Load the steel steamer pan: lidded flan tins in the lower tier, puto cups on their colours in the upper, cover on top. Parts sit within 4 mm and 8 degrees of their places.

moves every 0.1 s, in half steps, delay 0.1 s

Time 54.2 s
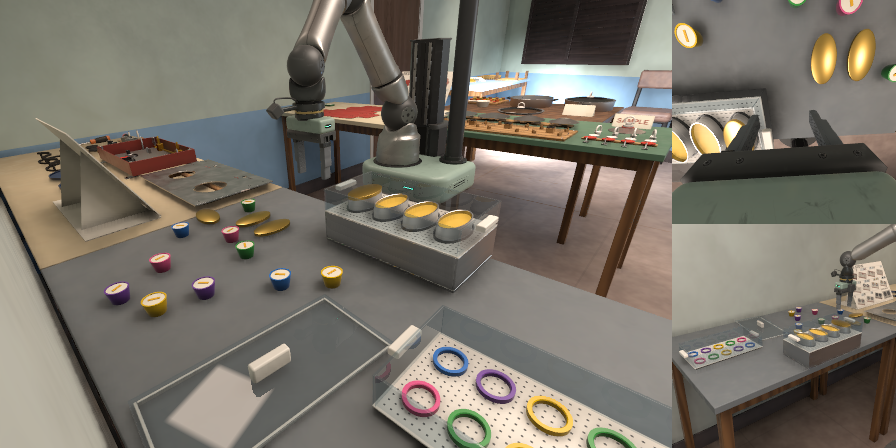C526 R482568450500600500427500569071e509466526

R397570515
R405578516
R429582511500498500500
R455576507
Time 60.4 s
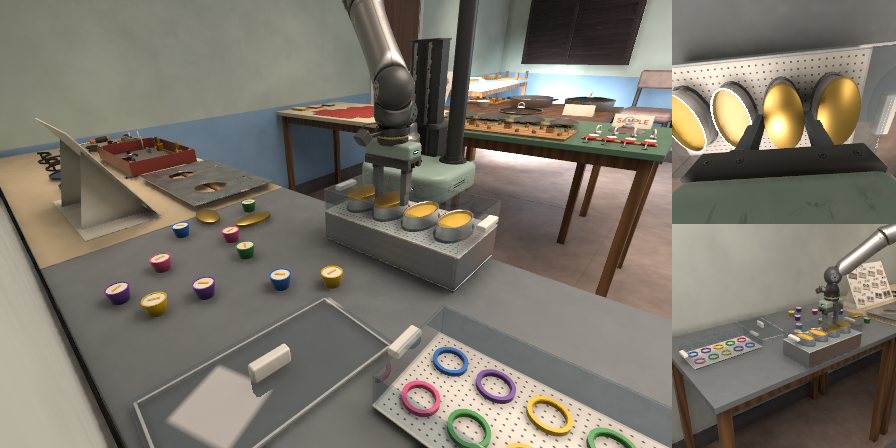C526 R529577432501600500428500569056e518470507

hold
hold
hold
R498484500
R493466504
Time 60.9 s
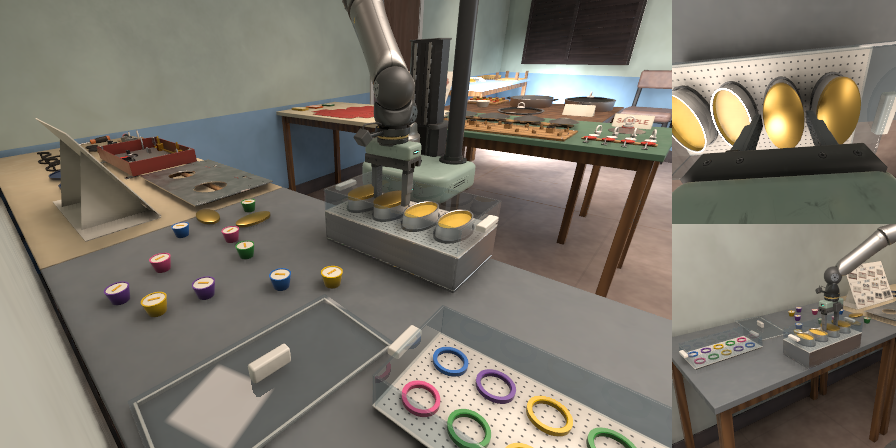C526 R529577432501600500428500569063e518470507

R466450515
R434442526
R410452537
R399470543
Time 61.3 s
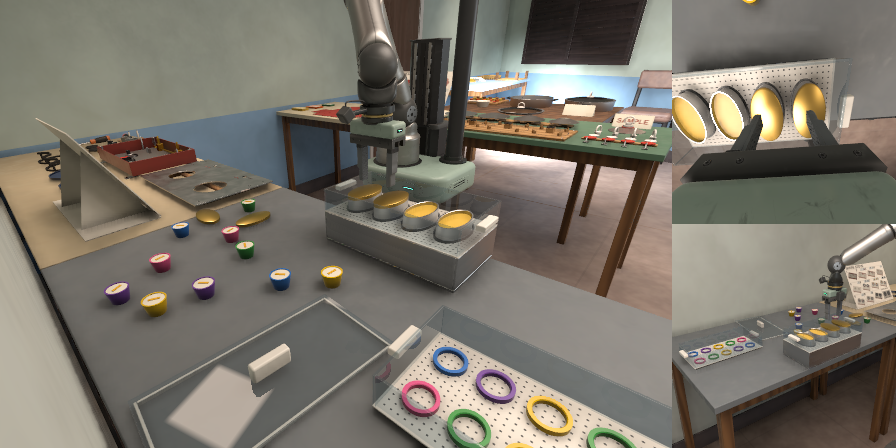C526 R518566436500600500428500569063e518466514

R391484547e476494544
R389492547500500500508e471500537
R389496545e472504532
R391498545e471506526
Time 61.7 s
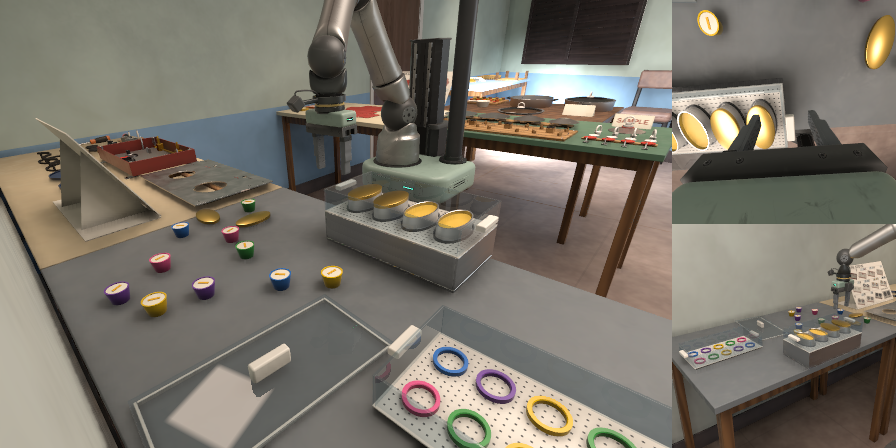C526 R494562446501600500428501569071e514464524

R389502547e466510525
R389506547e462514522
R391512545500500502500e459518519
R393522545e452524516
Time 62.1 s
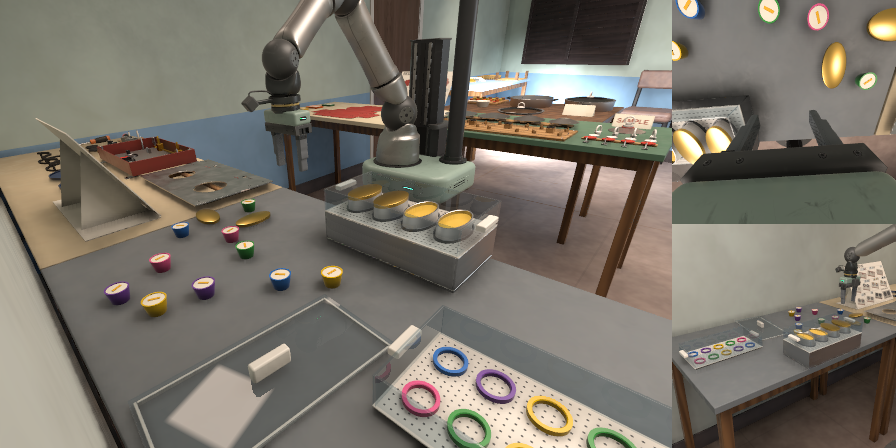C526 R469563456501600500428501569071e506466530

R397540544
R406558540
R425578532
R444592524
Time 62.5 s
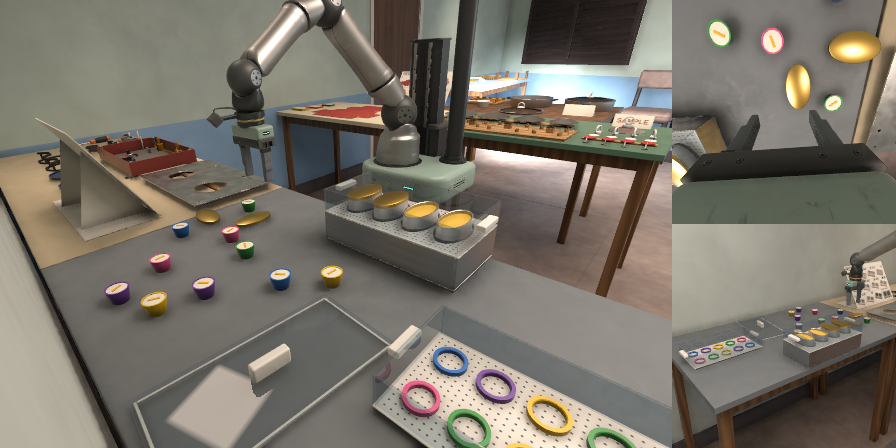C526 R448573465501600500428500569071e494473532

R466592513
R485580505
R496556503
R500534500
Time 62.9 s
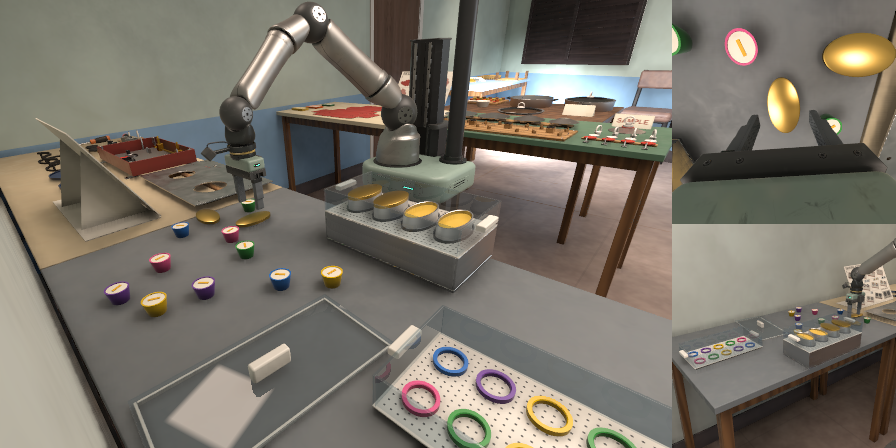C526 R441592468500600500428500569071e484483530

R502514500
hold
R500498500
hold
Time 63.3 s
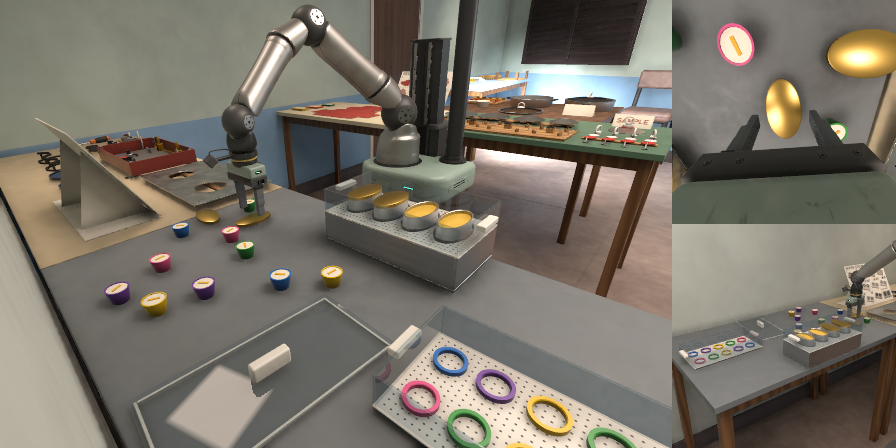C526 R441595468500600500428500569071e483484529

R500502500
R500512500500498500500
R500522500e488512502
R500526500
R500526500
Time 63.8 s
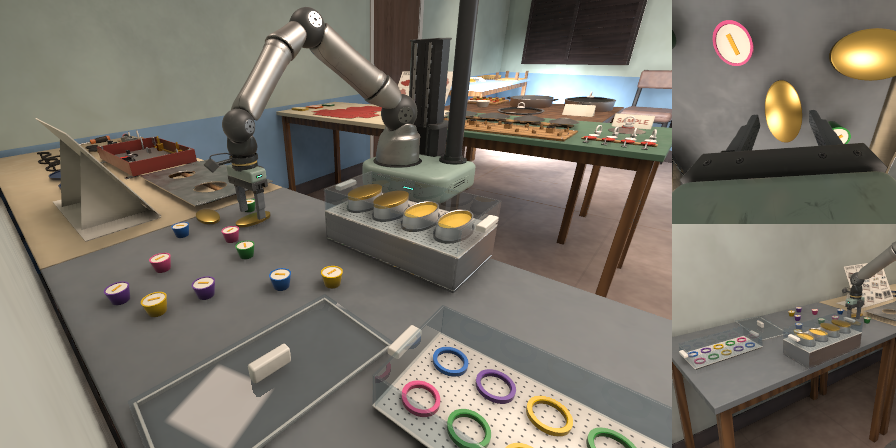C526 R441598468500600500427500568071e482486528

R500520500
R500512500
hold
hold
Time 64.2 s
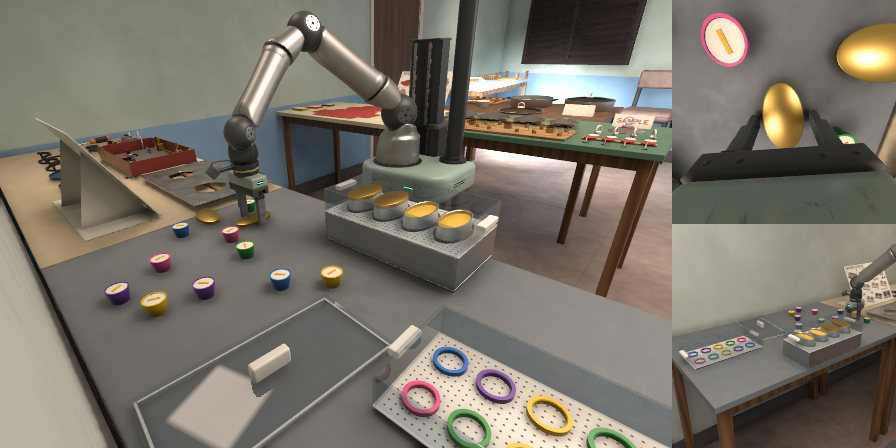C526 R441602468500600500427500568071e480488528

hold
R500500500498500500482
hold
hold
hold
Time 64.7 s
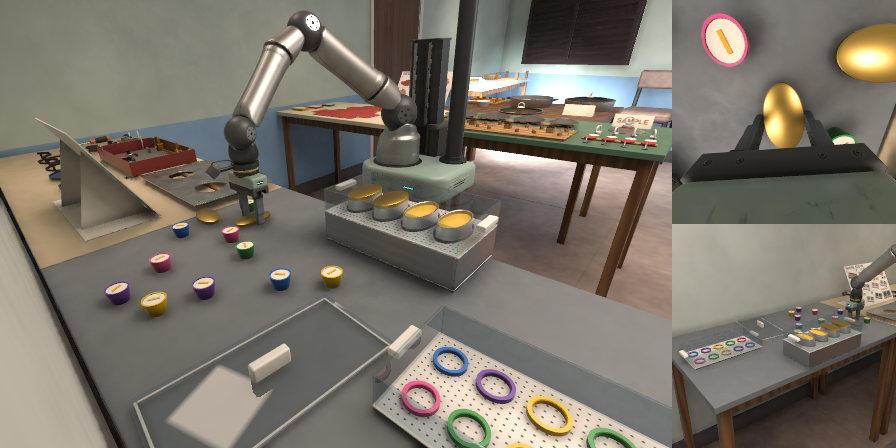C526 R441602468500600499427500569056e480488528

hold
R500500500502500500496
hold
R500500500500500500500
hold
R500492500
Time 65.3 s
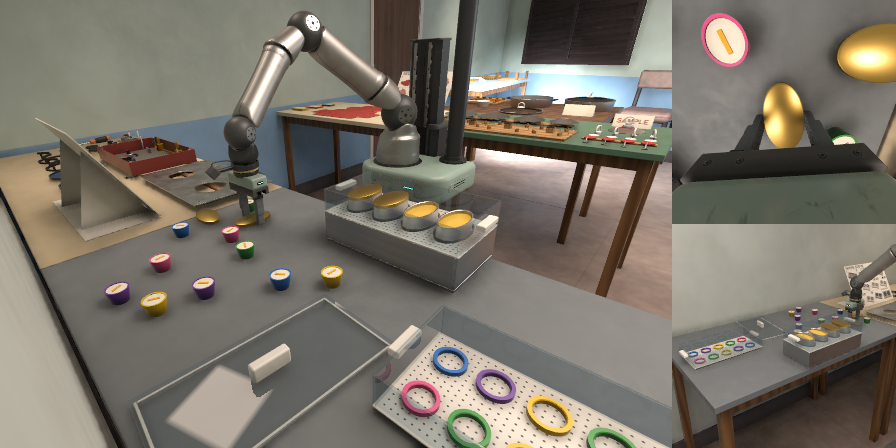C526 R441602468500600500427500568056e480488528

R500474500
R504446497
R513416493
R530400486
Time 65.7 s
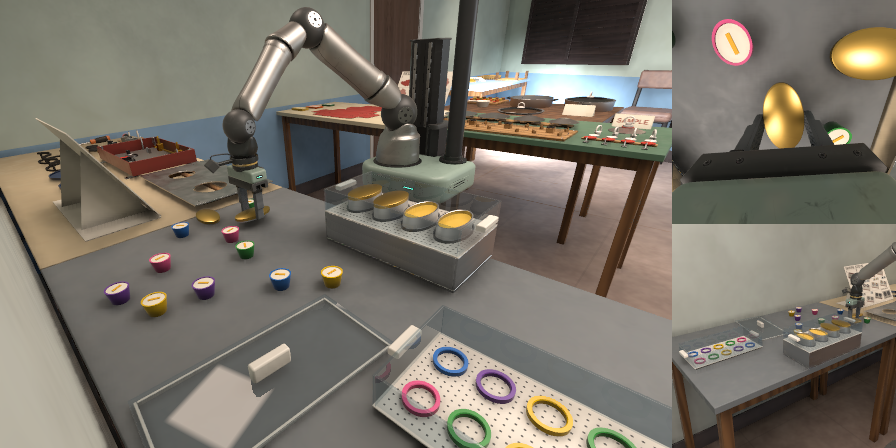C526 R441596468500600500427500569056e483485529

R550400475
R572414465e553456501
R589434455
R598454451
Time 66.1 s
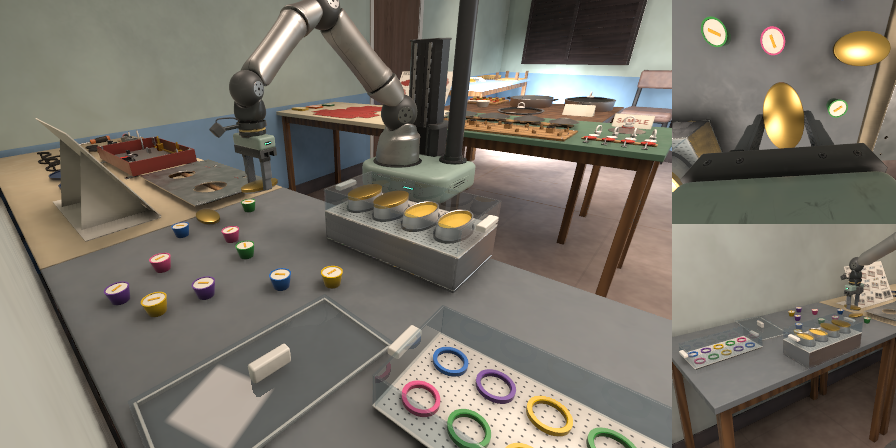C526 R452575462500600500427500568056e494474531

R604468448
R607478445
R607486445
R609490445500502500500e529492474
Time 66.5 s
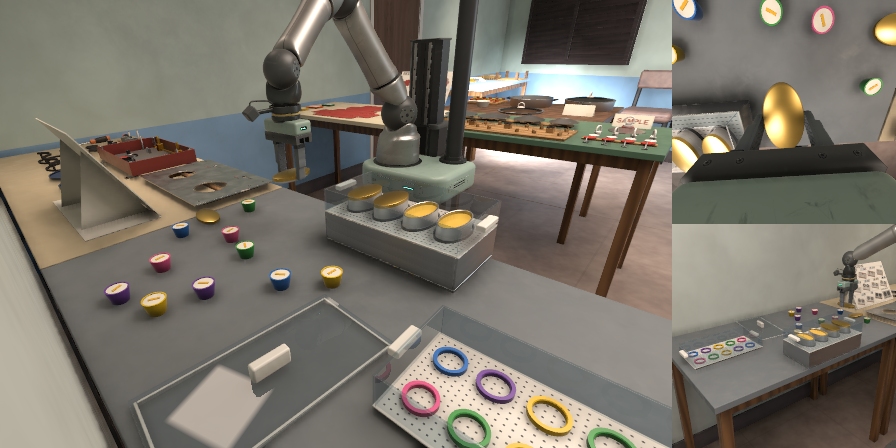C526 R475567451500600500427500569056e506467526

R609492447
R607492447
R609492445
R609494445
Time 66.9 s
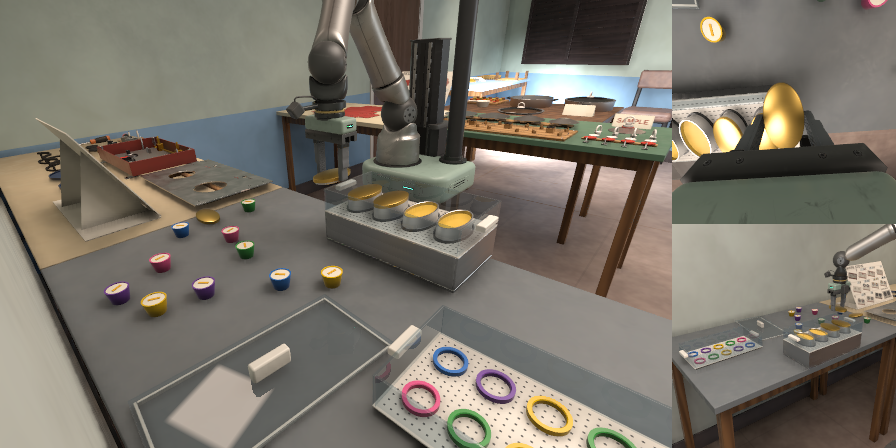C526 R500565439499600500428499569056e513466520

R609498445
R607502445
R607508445500502498500e518520447
R596518451e515524446
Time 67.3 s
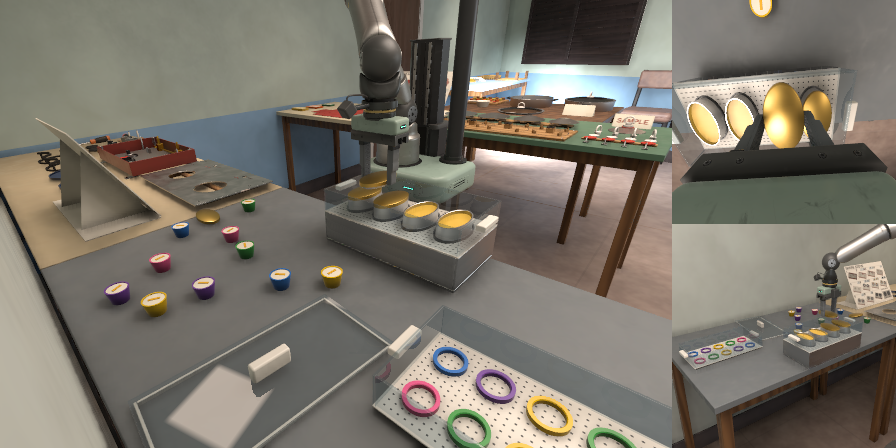C526 R524564427499600500428499569056e519468509

R578530461e514524450
R552536475
R524534489
R505522497
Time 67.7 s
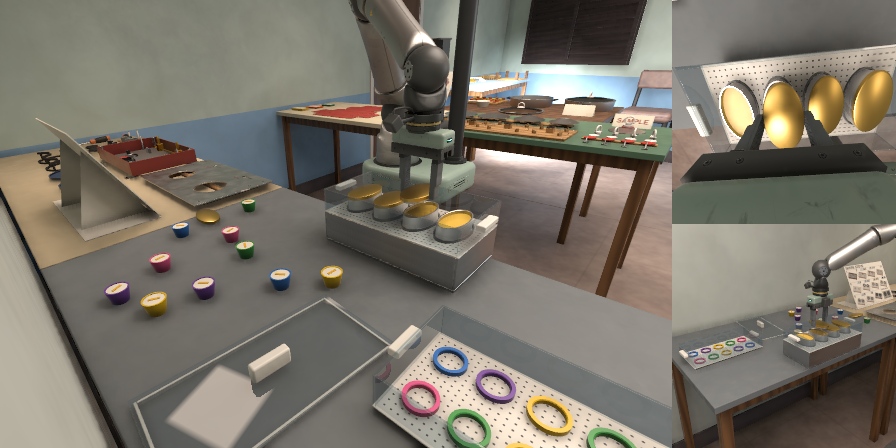C526 R542570419500600500428500570056e522473498

R498508500
hold
hold
R500500500
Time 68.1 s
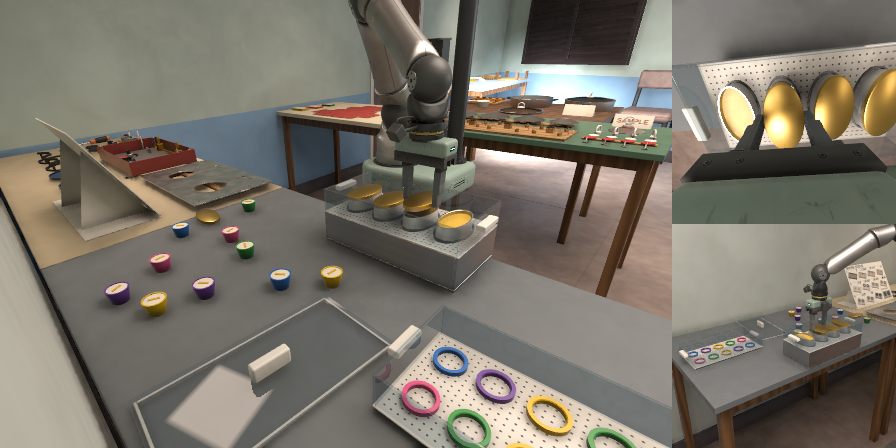C526 R542573419500600500428500570056e522474497

R500504500
R500510500
R500514500
R500514500
R500514500
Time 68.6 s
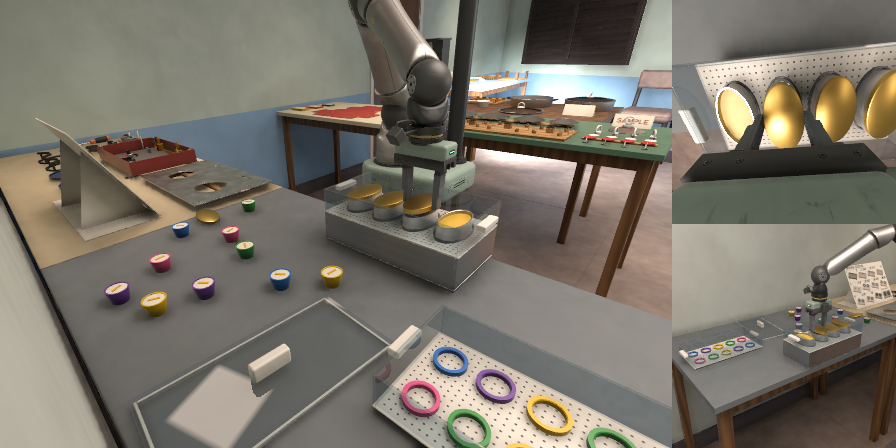C526 R542575419500600500428500570056e522474496

R500510500
R500506500
hold
hold
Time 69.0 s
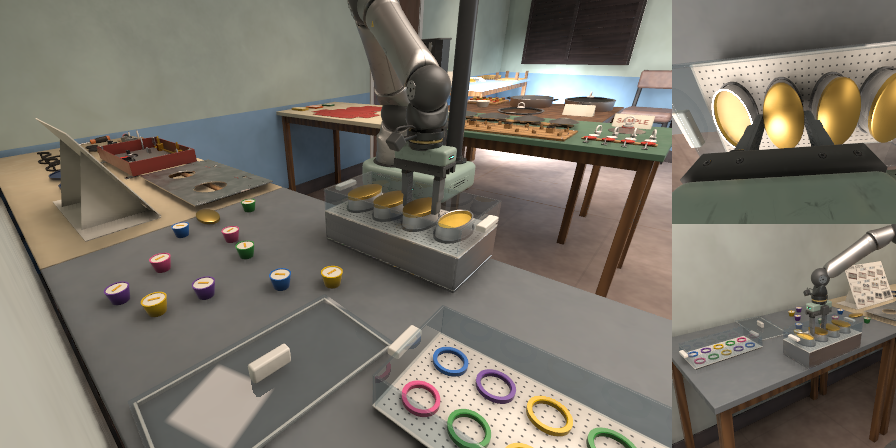C526 R542577419500600500428500570056e522475496

R500500500
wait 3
R500500500500500500510
R500500500500500500507
hold
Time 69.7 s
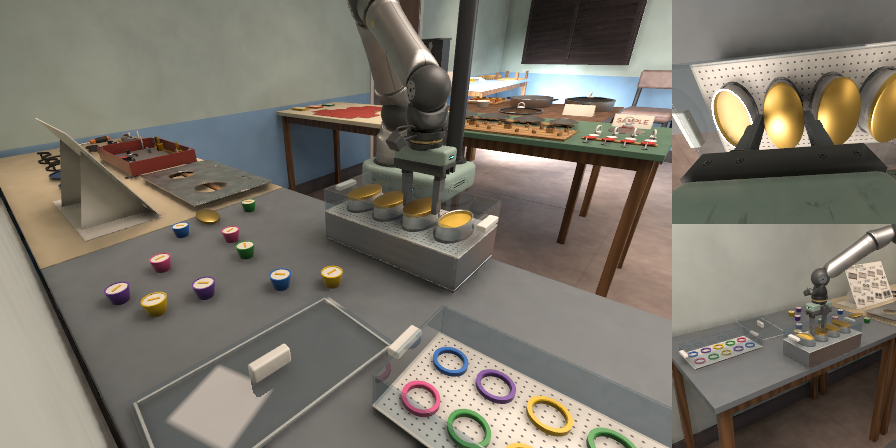C526 R542577419500600500428500570066e522475496

hold
hold
hold
R498484500
R493466504502498500500
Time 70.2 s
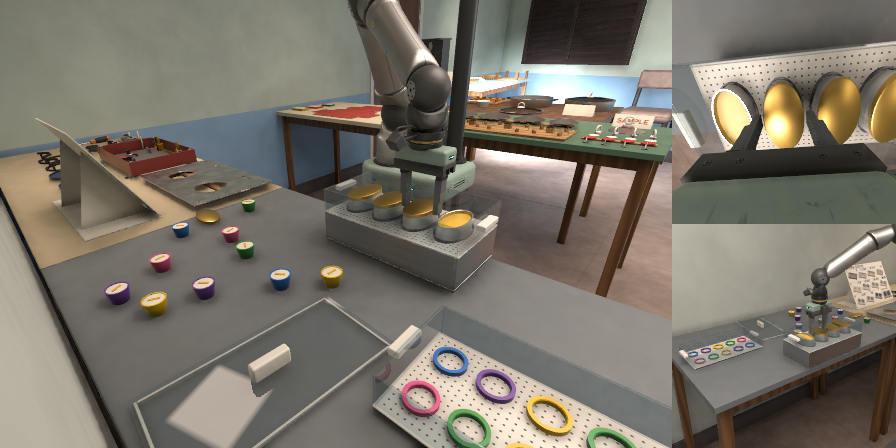C526 R542577419500600500428500570063e522475496

R464450516500488500500
R432444528500480500500
R407458542500472500500
R395480544500468500500
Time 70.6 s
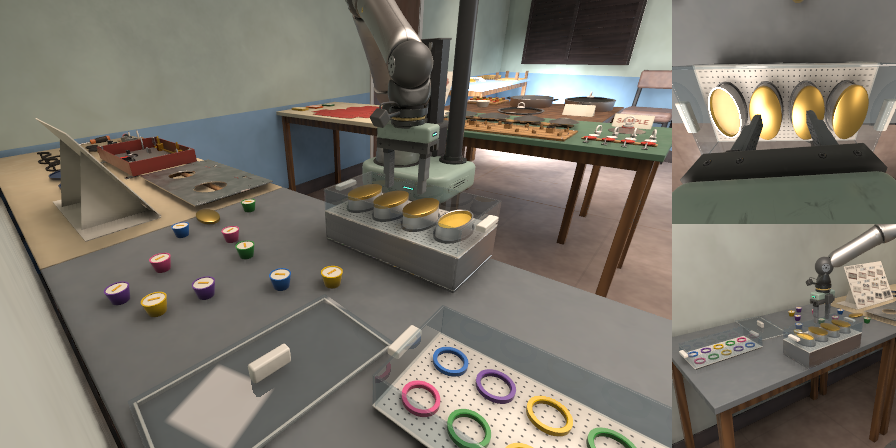C526 R534567422500600500423500564063e520471503

R387496548500466500500e455494550
R388502550500464500508e452500547
R386508550502466500500e456504542
R387510548500466502500e457508540
